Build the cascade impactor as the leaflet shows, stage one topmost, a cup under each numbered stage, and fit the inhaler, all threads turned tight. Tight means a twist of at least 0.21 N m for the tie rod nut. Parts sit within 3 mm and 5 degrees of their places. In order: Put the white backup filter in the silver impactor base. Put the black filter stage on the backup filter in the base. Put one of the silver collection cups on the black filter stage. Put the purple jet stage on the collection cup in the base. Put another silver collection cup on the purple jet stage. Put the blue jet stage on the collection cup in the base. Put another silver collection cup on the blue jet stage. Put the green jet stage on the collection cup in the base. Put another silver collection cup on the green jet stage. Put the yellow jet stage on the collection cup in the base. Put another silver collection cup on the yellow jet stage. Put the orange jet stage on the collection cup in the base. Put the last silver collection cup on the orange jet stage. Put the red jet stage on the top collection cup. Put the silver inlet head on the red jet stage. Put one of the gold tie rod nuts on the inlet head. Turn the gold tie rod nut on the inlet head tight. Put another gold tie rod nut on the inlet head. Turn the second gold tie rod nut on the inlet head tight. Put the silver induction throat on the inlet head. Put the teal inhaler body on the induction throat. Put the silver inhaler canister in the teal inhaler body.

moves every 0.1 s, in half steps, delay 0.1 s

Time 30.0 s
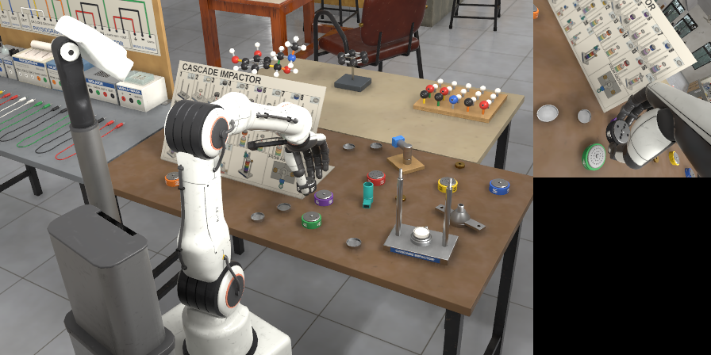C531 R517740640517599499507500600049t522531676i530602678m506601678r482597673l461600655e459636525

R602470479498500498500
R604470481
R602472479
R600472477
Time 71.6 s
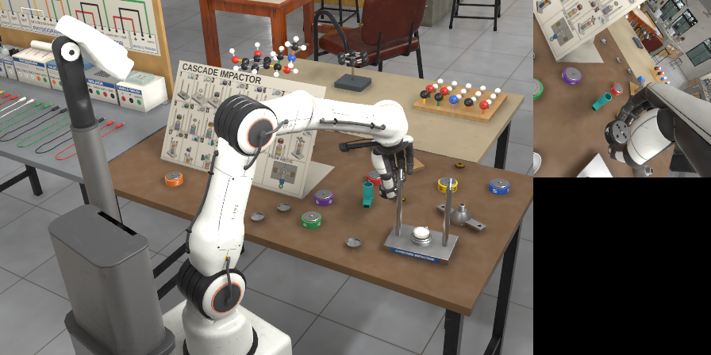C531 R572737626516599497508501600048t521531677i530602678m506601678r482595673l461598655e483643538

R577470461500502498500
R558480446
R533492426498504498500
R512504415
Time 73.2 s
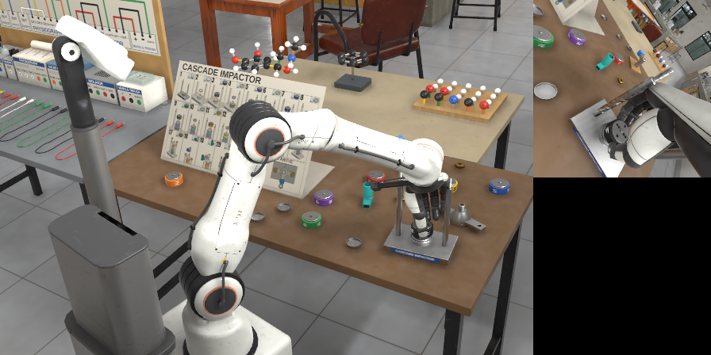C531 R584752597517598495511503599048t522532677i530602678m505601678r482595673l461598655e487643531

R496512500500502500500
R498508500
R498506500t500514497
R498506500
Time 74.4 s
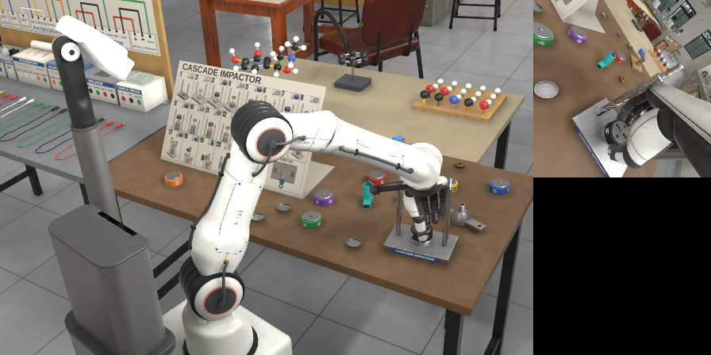C531 R583752597517598495512503599052t521529677i530603679m505602678r482597673l461600655e487643531

R500440506t500497500i500504500m500504500r500505500l500505500
R499436512i500502500r500509500l500509500
R499434518
R501432520
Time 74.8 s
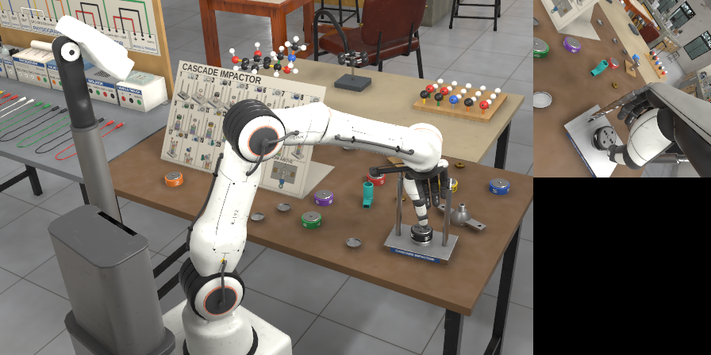C531 R584739599517598495512503599058t521527677i530606679m505606678r482606673l460609655e483641530

R503442518
R501454514
R500476506
hold
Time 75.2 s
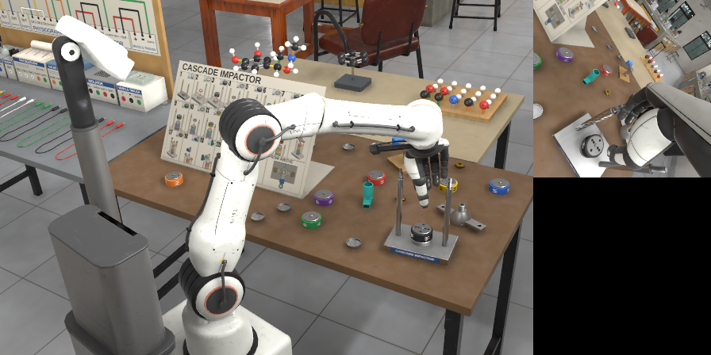C531 R584729603517598495512503599058t521527677i530606679m505606678r482607673l460610655e482641531

hold
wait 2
Rt500499500i500502500
Rt500490502i501512502m501507501r500492497l501498500
Rt500475502i502528502m502521502r501472482l504478495
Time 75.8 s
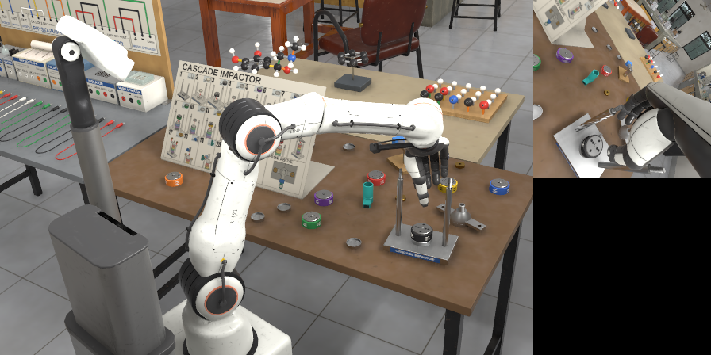C531 R584729602517598495512503599063t521524677i530610679m505607678r482606672l461610655e482641531

Rt500465499i503532500m503534501r503451450l509451472
Rt501471497i503528496m503535498r503459436l508450447
Rt501481496i502516496r502482447l504471441
Rr501497474l501493458
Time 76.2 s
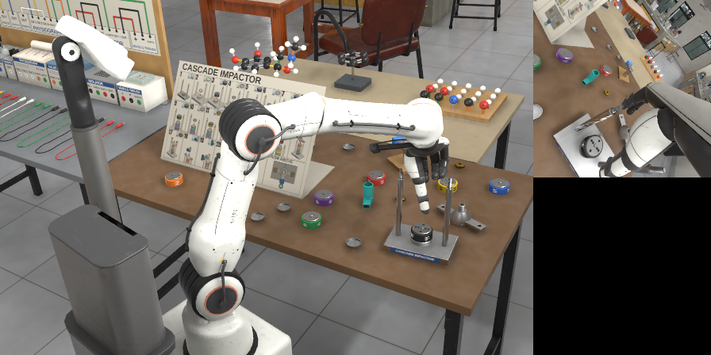C531 R584729602517598495512503599136t522487676i534647677m509648678r485557603l469555597e482641531

Rt500496499m500503500l500500482
Rr500500497l501500494
Rr500500497l501500498
Rr500500497l501501498
Rr500500497
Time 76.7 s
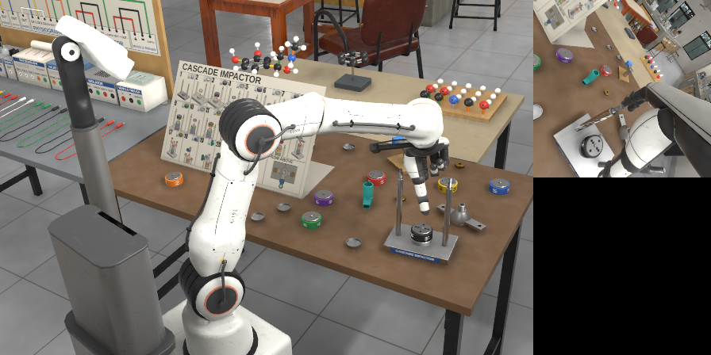C531 R584729602517598495512503599136t521484675i534649677m509649678r486556596l470556585e482641531

hold
Rr500501498
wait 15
R491466509502498500500t500511502i500491501m500494500
R483432521t500517502i500485501m500489500
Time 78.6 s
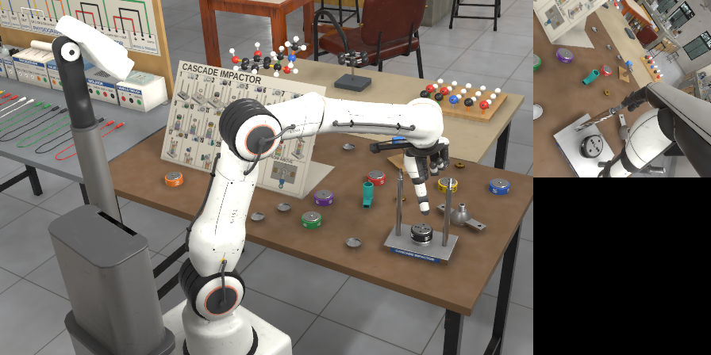C531 R584727603517599496512502599136t521486676i534646677m509648678r486557595l470556584e482641531

R472410530500498502500t500516501i500486501m500488500
R464410536500496504500t500511500i500488500m500488500
R453424539502496504500t500510500i500488500m500488500
R441444540502498504500t500513500i500489500m500488500
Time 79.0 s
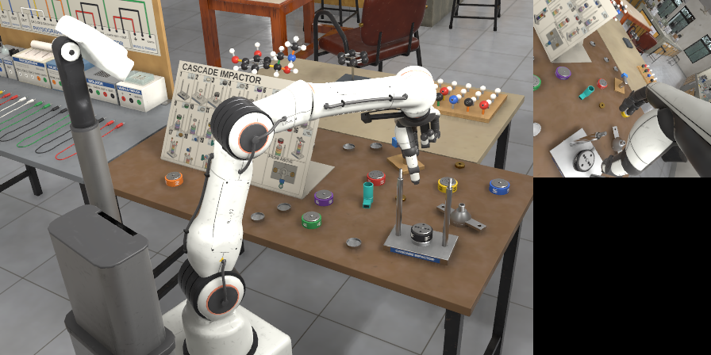C531 R576709611515599497509502600104t522505677i534628678m509632678r486557595l470556584e478640530

R423474543502498506500t500512500i500488500m500488500
R411506542t500510500i500488500m500488500
R409528542502500504500t500509500i500488500m500488500
R409538540502500506500t500509500i500488500m500488500
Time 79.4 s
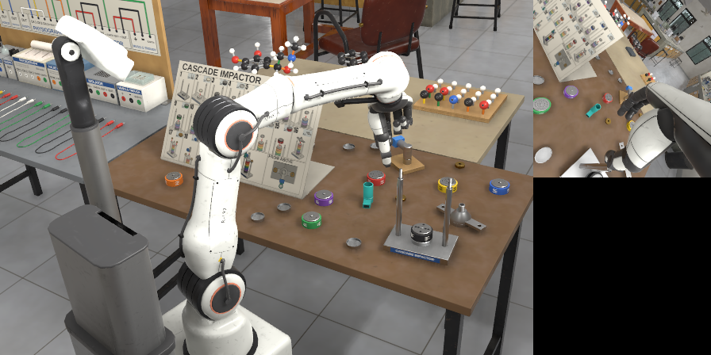C531 R558709621512599497509502600075t522518677i534612678m509617678r486557595l470556584e469638528

R409544538502500506500t500509500i500488500m500488500
R409548538502500504500t500509500i500495500m500488500
R409550536502500504500t500509500i500495500m500495500
R411552536504500506500t500503500i500497500m500495500
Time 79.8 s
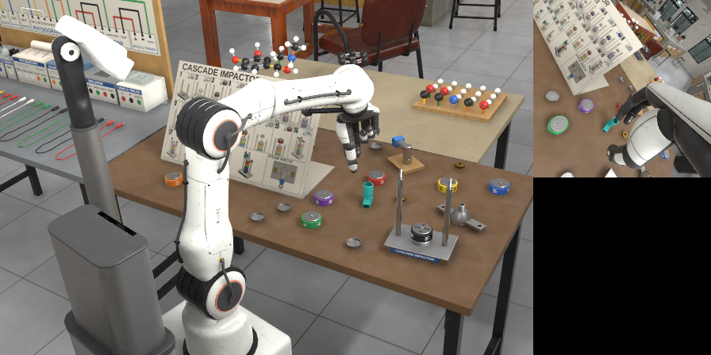C531 R538719630509600497509502600052t522530677i534603678m509603678r486557595l470556584e462636526

R411552536t500504500m500497500
R414552534502502504500t500502499r500500499
R412556534502502506500t500502500
R418562533504500506500
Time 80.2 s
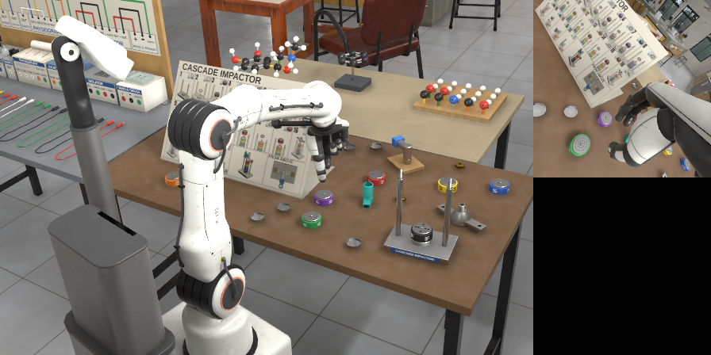C531 R518731638506600498510502599045t522533676i534599678m509600678r486557594l470556584e460636525

R422566533
R423566535504498504500
R425564535504498506500
R434562532504498506500
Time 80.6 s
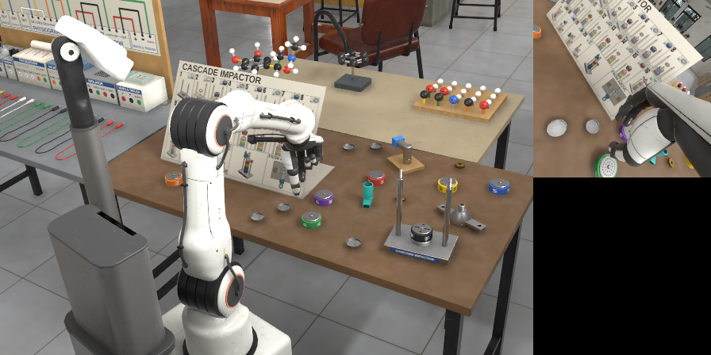C531 R501746646502600499509501600045t522533677i534599678m509600678r486557594l470556584e461637530

R459556519504498504500
R479548509
R496526502
R500508500502500502500
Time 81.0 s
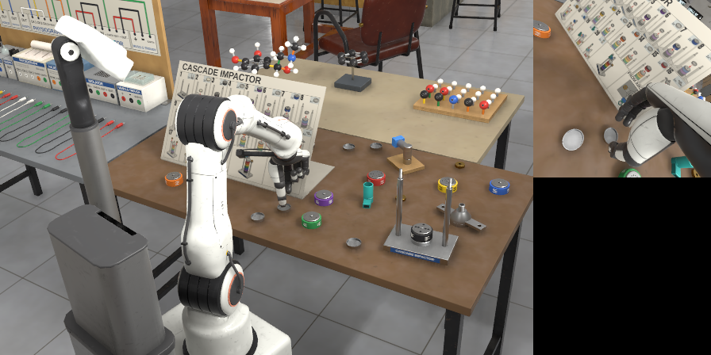C531 R495756650501600500508500600045t522533677i534599678m509600678r486557594l470556584e462638535

hold
hold
hold
hold
hold
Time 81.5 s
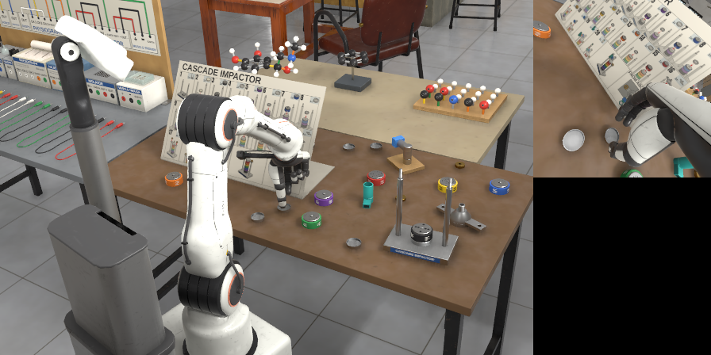C531 R495756650500600500508500600045t522533677i534599678m509600678r486557594l470556584e462638535

R502498498
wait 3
R500520496500498500500
R500540496t500503500i500497500m500497500
R500540496t500509500i500491500m500491500
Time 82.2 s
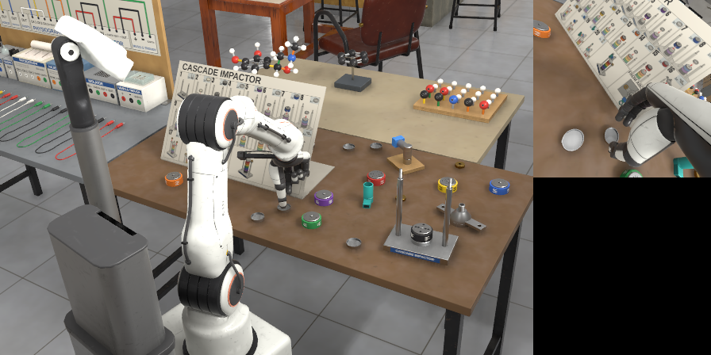C531 R495759649500600500507500600045t522533677i534599678m509600678r486557594l470556584e463638538

R500522498t500513500i500488500m500488500
R500510496t500512500i500487500m500488500
Rt500501499i500499499m500501499
Rt501505497i499498498m500501498r500501497l500500498
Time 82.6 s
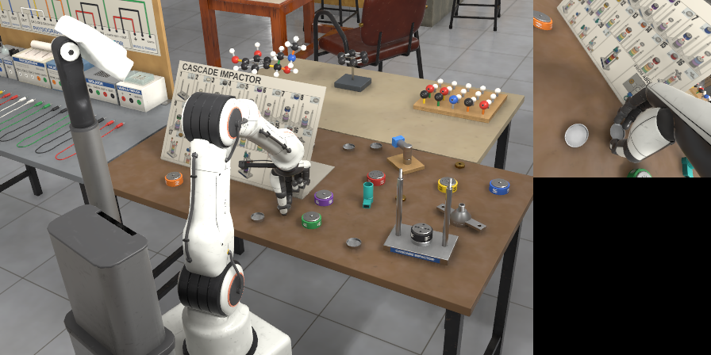C531 R495763650500600500507500600030t521539678i535591679m509591679r486557594l470556584e464639539

Rt501506497r500500496l500500496
Rm500499499r500500496l501500496
Rr500500496l501501496
Rr500500496l501501497
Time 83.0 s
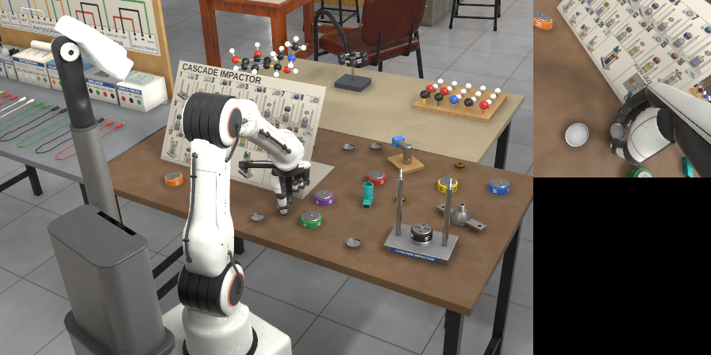C531 R495764649500600500507500600031t522540676i534593678m509592677r486557590l470556581e464639539

Rr500501496l500501497
Rr500501496l500501497
hold
R500498498r499501497l500501498
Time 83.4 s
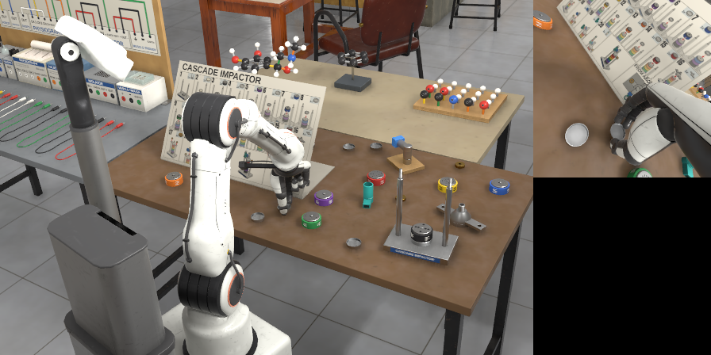C531 R495764649500600500507500600031t522540676i534593678m509592677r486558585l470558577e464639539

R502480498
R510460495500498500500i499496499m500499500r499502498
R535450486500490500500i500498500m500499500
R564448478498482500500t499501500
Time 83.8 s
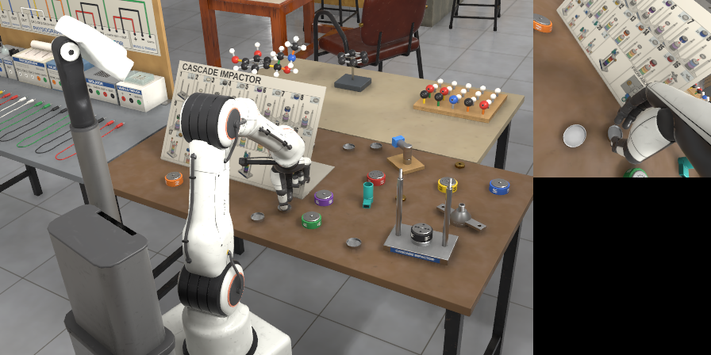C531 R497758649500600500506500600024t522545675i533590677m509592677r486559583l469558575e464638536

R584450472498480500500t499497502i500501501m500500501r500498511l501497510
R594452468498480502500t499502501i500497500m500497501
R600456467498480502500t500501501i500496500l501498508
R602456467496482500500t500505500i500495500m500495500r500500503
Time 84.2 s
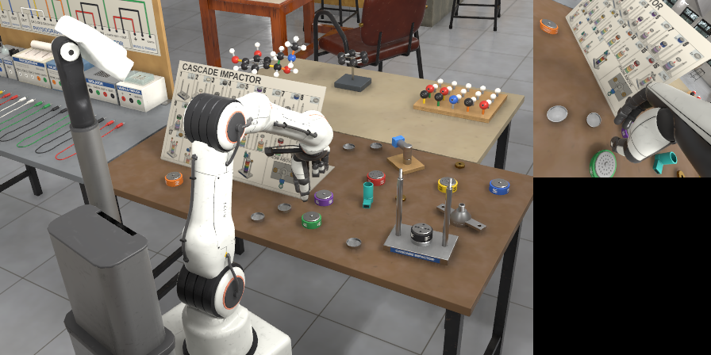C531 R515748643500600500491500600023t522544676i534588678m509590678r486557592l470555584e469639536

R584464472496486500500t500504500i500496500m500495500
R543482485498492500500t500501500i500499500m500499500
R512496495t500503499i500498499m500498499r500500499l500500499
Rt500501500i500499500m500498500r501500500l501500500
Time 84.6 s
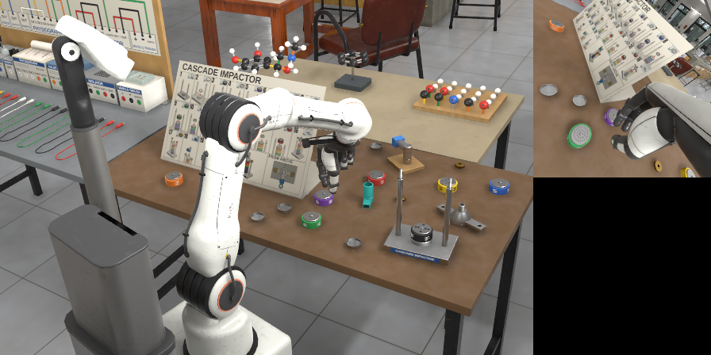C531 R529742638500600499482501598015t522548676i534584678m509586678r486557594l470555585e474640538

R498498498500500500500t500502500m500498500r500500499l500500499
R482502503500502500500t500499500i500502500m500501500
R459510509500506500500t500492500i500508500m500508500r499500500
R435516518502510500500t500486500i500514500m500514500r500500501l501500501
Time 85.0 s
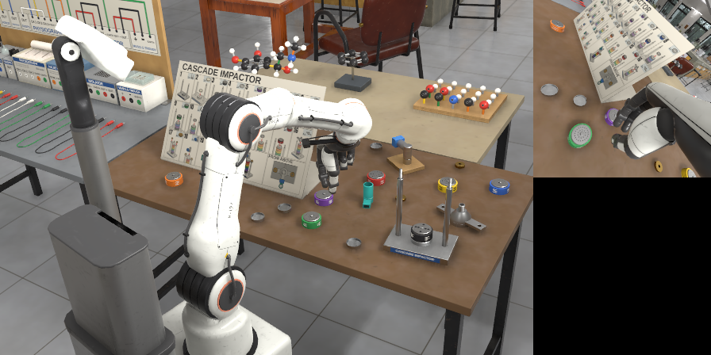C531 R527743639500600498483502599014t522549676i534584678m509585677r486557593l469555584e472640537

R418520523502514500500t500485501i500514501m500514501l501500501
R410520524502516500500
R410522524502518498500t500496500m500503500
R418526523502518498500i500501500
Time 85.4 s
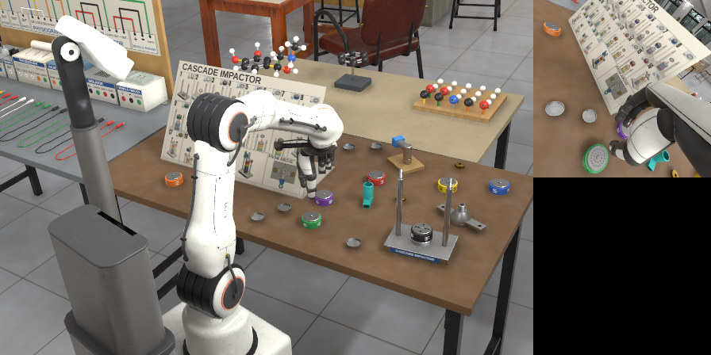C531 R509748644500600499494501600044t522534677i534599678m509600678r486557594l470555585e465638534

R426528521502518500500
R447530514502516500500
R474534504502510500500
R492526499
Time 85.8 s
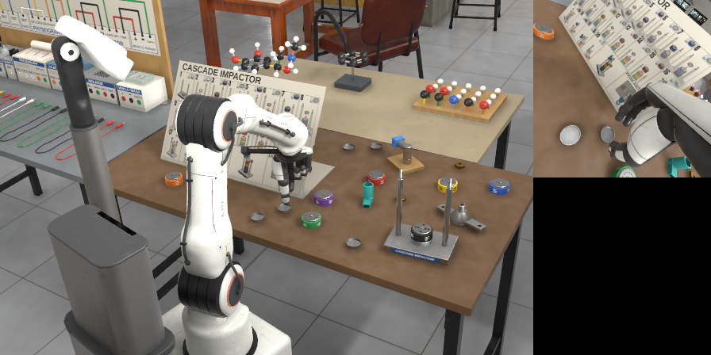C531 R495755649500600499507501600044t522534676i534600678m509599678r486557594l470555585e462638535

hold
hold
hold
R500502498
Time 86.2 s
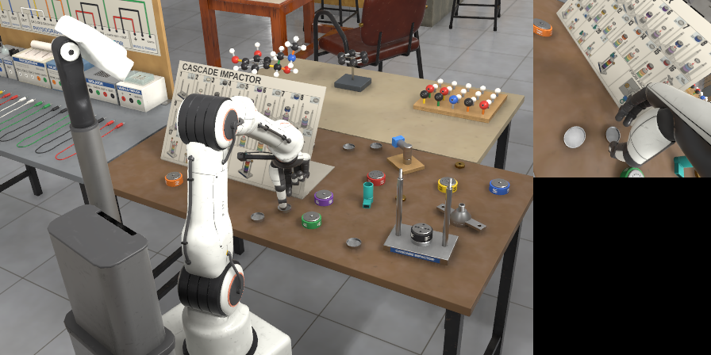C531 R495757649500600500508500600044t522534676i534600678m509599678r486557594l470555585e462638535

R502522498
R502540500502500500500
R502540498
R500524498
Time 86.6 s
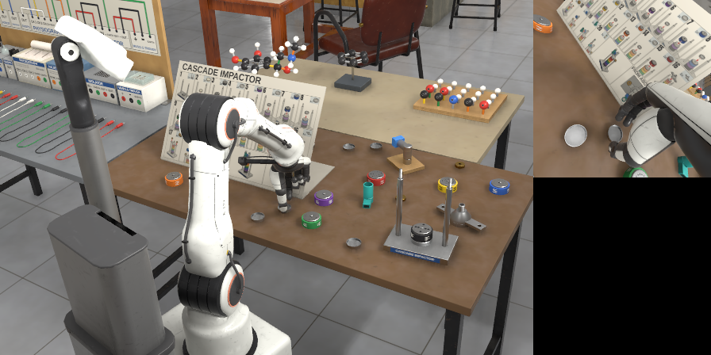C531 R495764649500600500508500600044t522534676i534600678m509599678r486557594l470555585e464639539

R500510498
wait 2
Rt500502500i500497500m500497500
Rt500508500i500491500m500492500
Rt500511500i500487500m500488500
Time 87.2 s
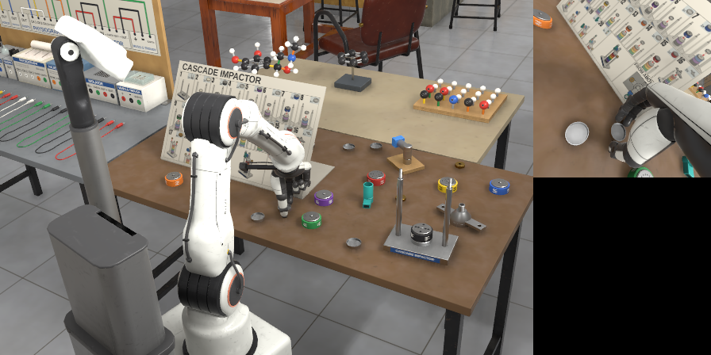C531 R495765649500600500508500600042t522533677i534597678m509596678r486557594l470555585e464639539

Rt500512500i500487500m500488500
Rt500509500i500497500m500495500
Rt500504499i499498499m500500499r500500499l500500499
Rt500508497i499498498m500500498r500500496l500500497
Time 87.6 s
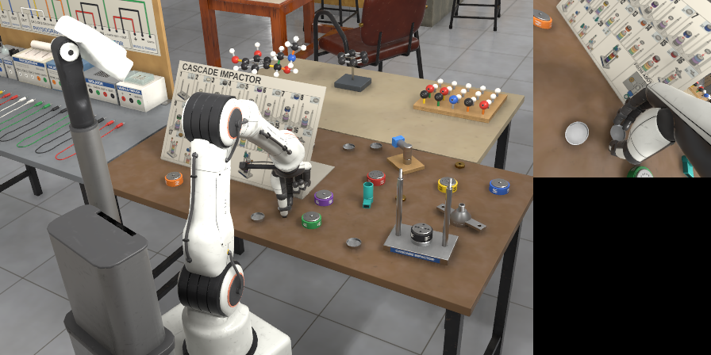C531 R495764649500600500508500600032t522536678i534590679m509589679r486557594l470555585e464639539

Rm500499498l501500496
R498506498502500500500r500500496l501501496
Rt500508499i500496500m500497500r500500496l501501496
hold
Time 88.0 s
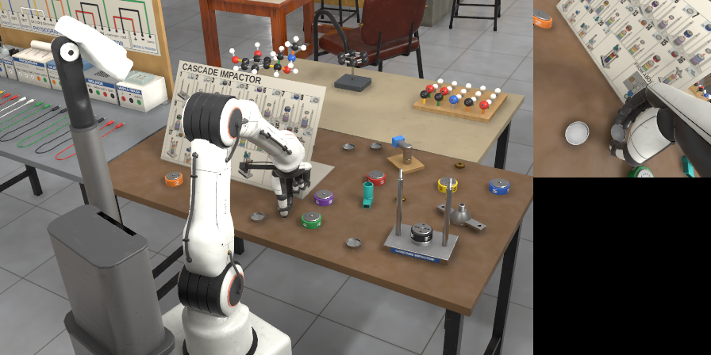C531 R495765649500600500508500600032t522536676i534590678m509590677r486557589l470556580e464639539

Ri500495499r500501496l500501497
hold
Ri499496499r500501497l500501497
Rm500497499r499501498l500501498
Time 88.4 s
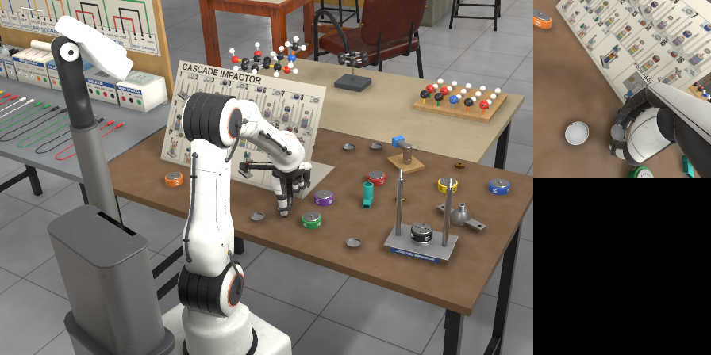C531 R495765649500600500508500600032t522536677i534589678m509590678r486558585l470557577e464639539

hold
Rr499502499
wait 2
R502484498
R510464497500498500500
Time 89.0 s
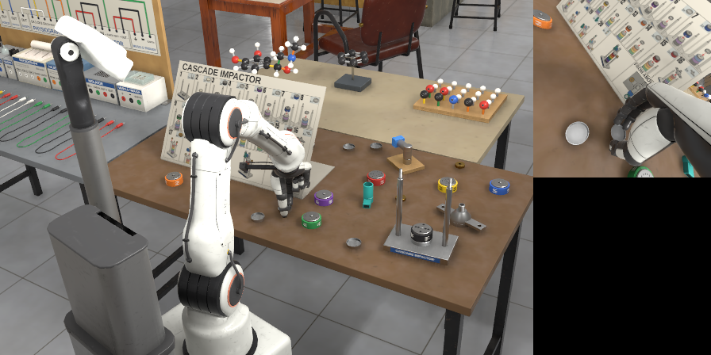C531 R495764649500600500508500600032t521537677i534589679m509590678r485560583l469558575e464639539

R537446488500490500500
R562446478498482500500
R584448472500480500500
R592454468498480500500
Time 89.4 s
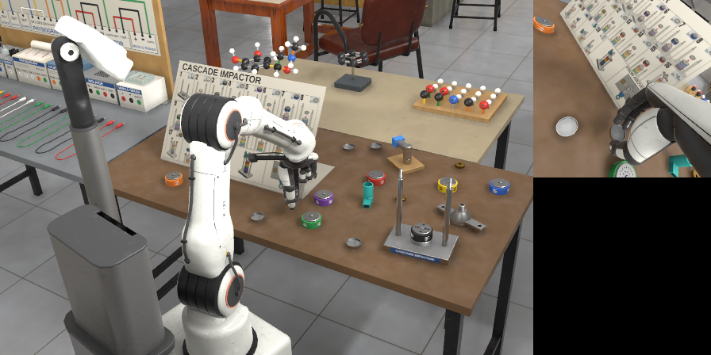C531 R505754646500600500499500600032t521537677i534590679m509590678r485560583l469558575e466638535

R600454467498482500500
R600456467496482502500
R600458467496482502500
R598458467496482500500
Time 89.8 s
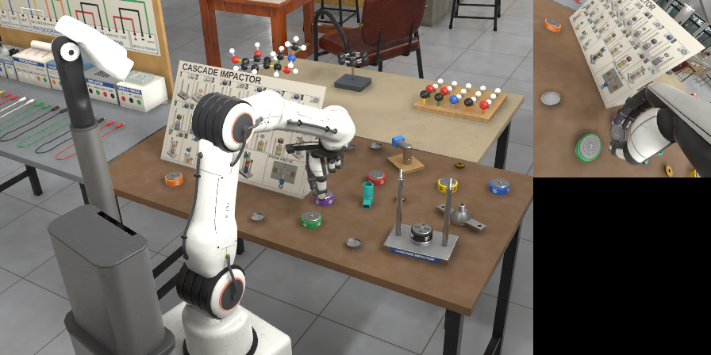C531 R526744639500600499484501599032t521537677i534590679m509590678r485560583l469558575e474640538

R598458467498482500500
R598460467498482500500
R601460465496482500500
R597460464496482500500
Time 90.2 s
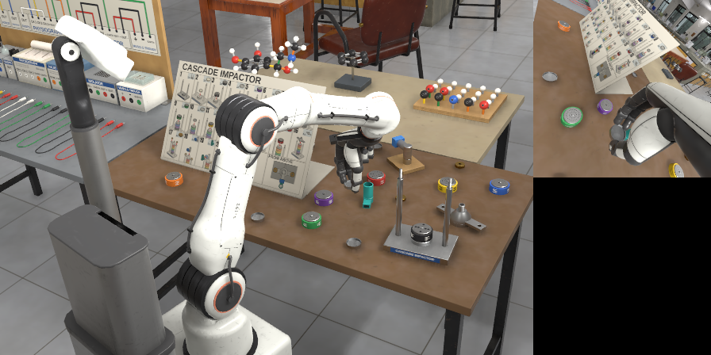C531 R548736632500600498470502596032t521537677i534590679m509590678r485560583l469558575e486645542

R595464462496482498500
R593470458496480498500
R573488455496484500500
R551508451498492500500
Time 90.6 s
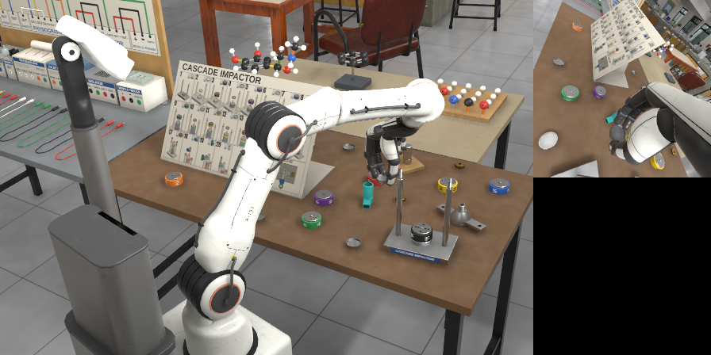C531 R568729624502600497457503590032t521537677i534590679m509590678r485560583l469558575e499652544

R538524446498496500500
R532534442
R530540440
R528536440t502508499
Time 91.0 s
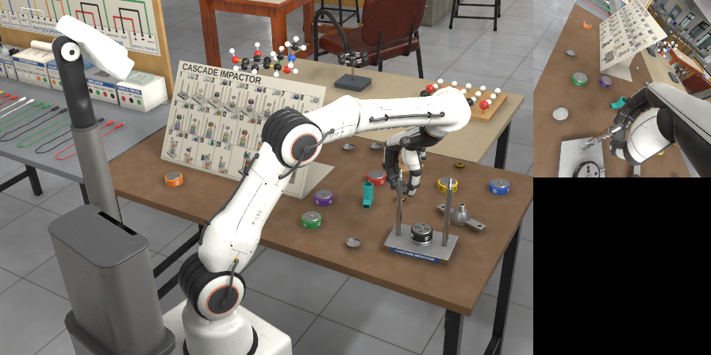C531 R576735612501600497455504589032t521537677i534590679m509590678r485560583l469558575e504654541

R528534442
R528536442
R521536455
R514530471
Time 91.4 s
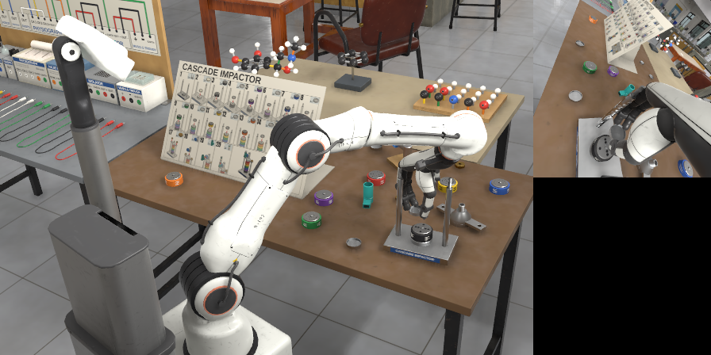C531 R582743599501600496455504589032t522537677i534590679m509590678r485560583l469558575e508656538

R505516486
R500504496
hold
hold
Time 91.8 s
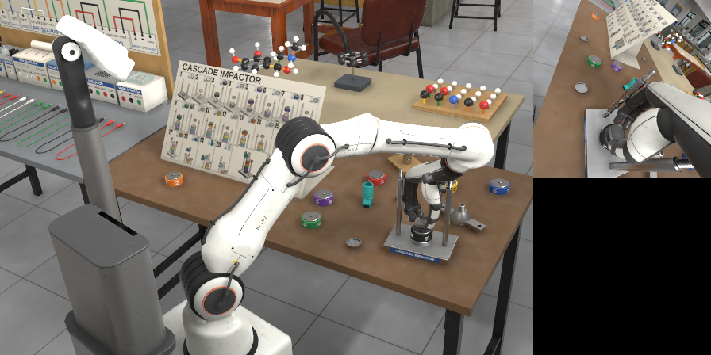C531 R584746597501600496455504589032t522537677i534590679m509590678r485560583l469558575e508656538

hold
hold
R496498500t500508498
hold
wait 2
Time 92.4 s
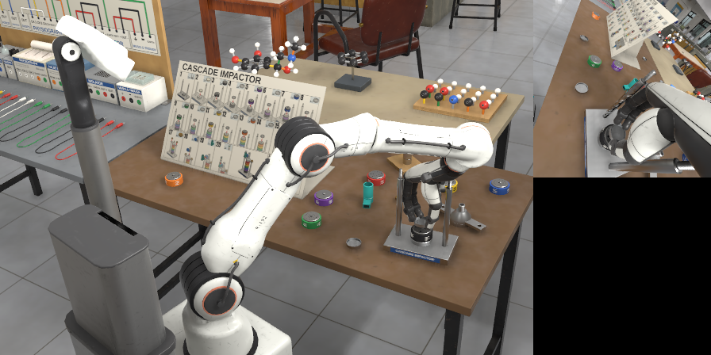C531 R584746597501600496455504589031t522537677i534590679m509590678r485560583l469558575e508656538

R498504500
R500508500
R500510500
R498508500
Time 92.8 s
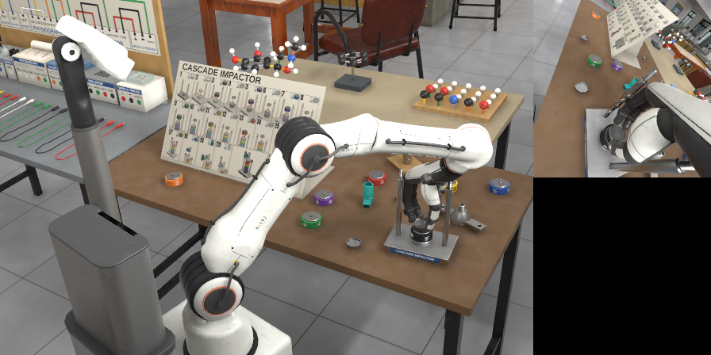C531 R584748597501600496455504589031t522537677i534590679m509590678r485560583l469558575e509657538

R498506500500500498500
R498504500
hold
hold
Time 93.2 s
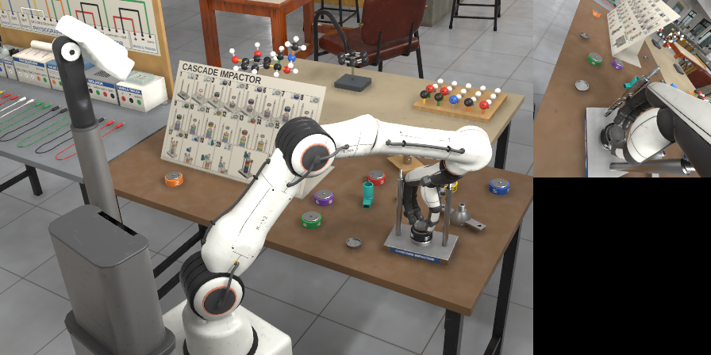C531 R584749597502600496455505589031t522537677i534590679m509590678r485560583l469558575e508657538

R498500498t500506499i499496499
R498498498t500502500i500499500m500499500
Rt500499500i500501500m500501500
R498494500t500499500i500502500m500502500
R496472506t500498500i500502500m500502500
R491448513t500498500i500503500m500503500
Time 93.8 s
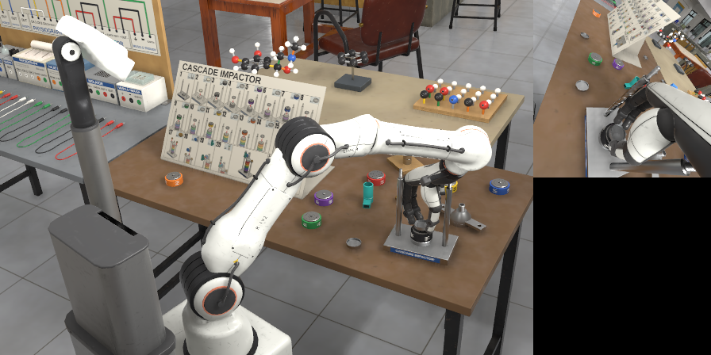C531 R584748597502600496455505589035t522535677i534592679m509591678r485560583l469558575e508656538

R484436525t500496500i500506500m500507500r500499502l500499502
R477438539t500499499i500506499
R477444547500502500500t500501499r500499503l500499502
R476452553500506500500r500500503l501500502
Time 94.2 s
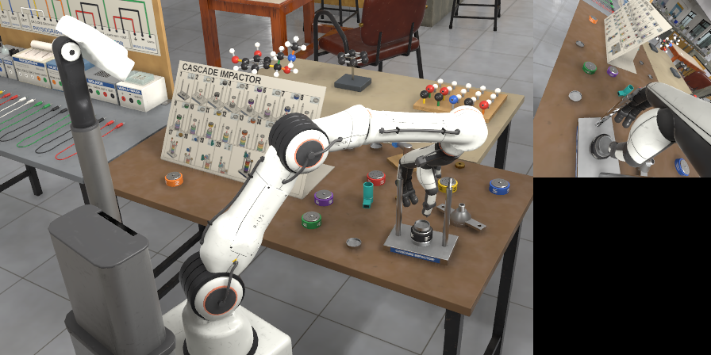C531 R580735604502600496455505589044t522533677i534597678m509598678r485559585l469557577e504654540

R475468567500516500500t499496500i500506500m500506499r500500503l501500502
R468486584500526500500t499491500i500510500m500510499r500500503l501500502
R456504587500532500500r500500503l500500502
R440514580502532498500m500505500r500500503l500500502
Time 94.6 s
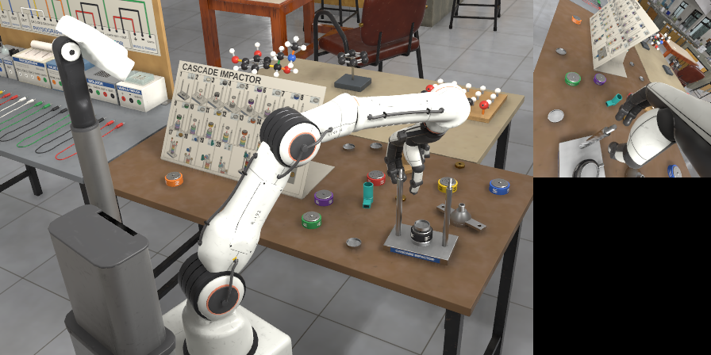C531 R574730620501600494468506595056t521528676i534605678m509606678r486559588l469557579e499652544

R427520569502532498500r500500503l500500502
R422524563502532498500r500500503l501500502
R418526559504532498500l501500502
R414528556502530498500r500499502
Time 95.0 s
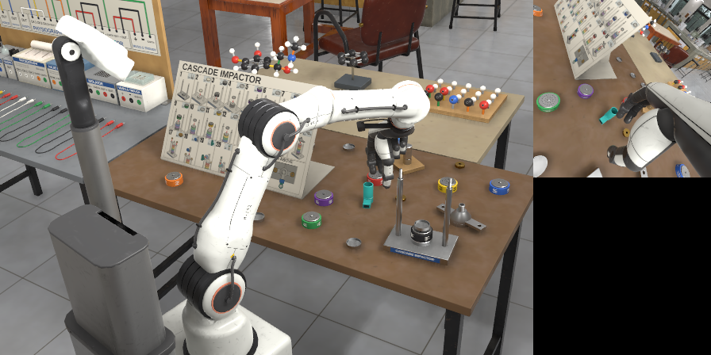C531 R559735636499600493493506600062t521525676i534608678m509608678r486559592l469557582e486646544

R414528552502530498500l500499501
R414530552502532498500l500499501
R412532552502534498500
R414534550502534498500l501499501
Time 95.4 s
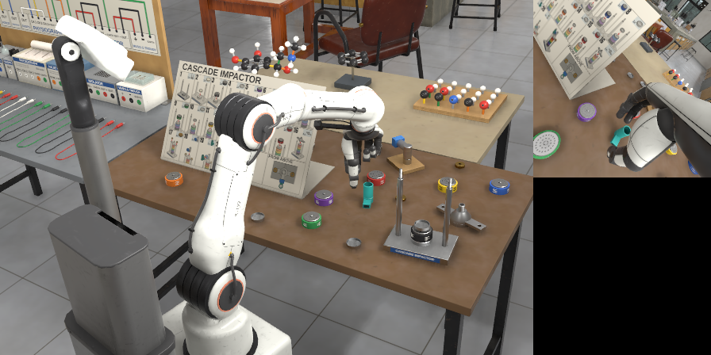C531 R538743650498600494520506598062t521525676i534608678m509608678r486558594l469556584e476642544

R429532541502532498500
R440534534500530498500
R462534522500520498500
R481534509
